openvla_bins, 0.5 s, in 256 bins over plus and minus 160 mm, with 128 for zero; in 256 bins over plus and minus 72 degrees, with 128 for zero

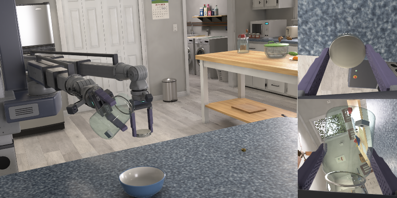R -85 44 977, 51 32 -80, 31 80 52, 77. L -25 132 1453, 8 98 20, -83 17 -52, 67. Camera 1451, -7 -97 -23

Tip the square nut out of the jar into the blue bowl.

128 126 127 128 128 128 213 128 128 129 130 129 129 183
